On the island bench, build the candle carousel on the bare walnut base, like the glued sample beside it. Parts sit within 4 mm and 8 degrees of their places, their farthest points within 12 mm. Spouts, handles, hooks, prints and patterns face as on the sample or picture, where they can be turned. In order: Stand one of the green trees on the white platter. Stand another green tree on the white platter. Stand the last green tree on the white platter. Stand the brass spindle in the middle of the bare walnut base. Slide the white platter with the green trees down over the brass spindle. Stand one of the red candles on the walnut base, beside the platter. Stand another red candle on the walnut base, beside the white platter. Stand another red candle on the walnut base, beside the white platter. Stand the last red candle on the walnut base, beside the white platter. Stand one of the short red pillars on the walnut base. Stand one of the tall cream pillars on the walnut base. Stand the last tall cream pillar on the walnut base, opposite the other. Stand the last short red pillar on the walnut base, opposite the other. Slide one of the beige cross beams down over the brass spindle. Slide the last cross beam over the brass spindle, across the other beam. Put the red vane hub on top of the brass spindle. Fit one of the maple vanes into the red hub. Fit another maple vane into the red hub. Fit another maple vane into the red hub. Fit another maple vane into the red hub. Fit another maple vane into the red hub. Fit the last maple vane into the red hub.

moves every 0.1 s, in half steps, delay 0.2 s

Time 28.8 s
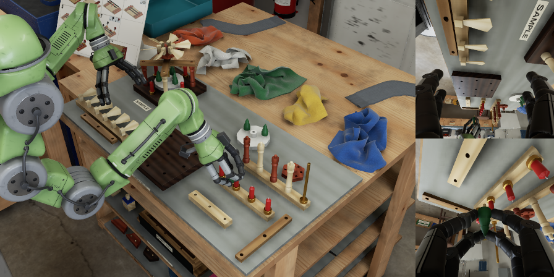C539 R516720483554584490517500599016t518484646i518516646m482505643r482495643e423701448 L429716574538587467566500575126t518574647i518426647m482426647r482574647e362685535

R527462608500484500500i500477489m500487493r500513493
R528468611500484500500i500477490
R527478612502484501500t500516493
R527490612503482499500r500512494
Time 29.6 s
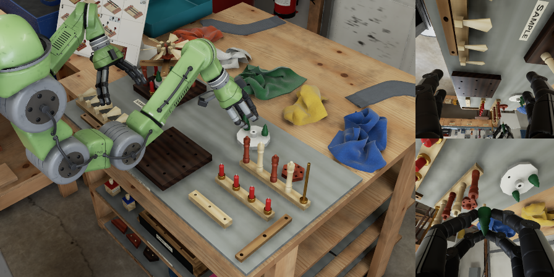C539 R528711530554584502495501600016t518484646i518516646m482505643r482495643e445689475 L429716574538587467566500575126t518574647i518426647m482426647r482574647e362685535

R510584546503484499500
R506582522503484499500
R502572505503488499500
R501558498t500515494i499478491
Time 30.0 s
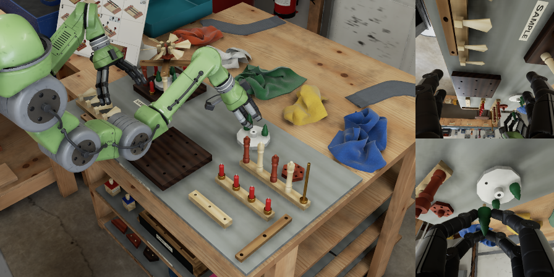C539 R531727545553584509482501598016t518484646i518516646m482505643r482495643e448689481 L429716574538587467566500575126t518574647i518426647m482426647r482574647e362685535

R499542497
R499526497500498500500
hold
hold
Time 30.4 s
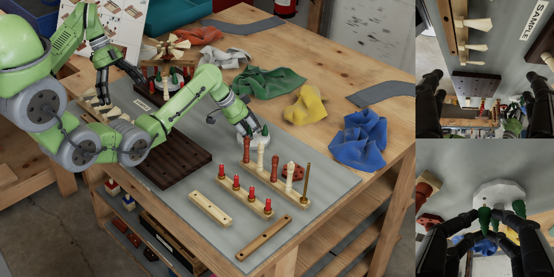C539 R531736545553584511480500598016t518484646i518516646m482505643r482495643e447691480 L429716574538587467566500575126t518574647i518426647m482426647r482574647e362685535

Ri499479491r500511495
hold
Ri499479491m500489495
R498500499502500501500i499479491
R497504501501500503500t501514494i499479491
R498506499i498479491
